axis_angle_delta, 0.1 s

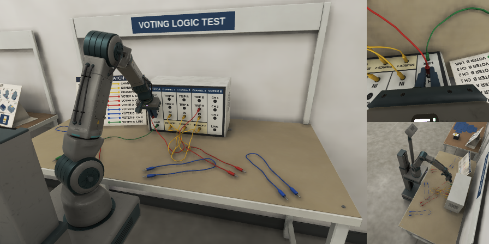R 625 0 115, 51 1 -86, -1 100 1, 10. Base. Camera -413 -493 544, 88 28 -39, 29 -96 -4

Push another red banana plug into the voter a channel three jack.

position: 1.1 0.1 -0.1; rotation: 0.57 -0.82 -0.03 0.5; gripper: 0.0
base: 0.0 0.0 0.0
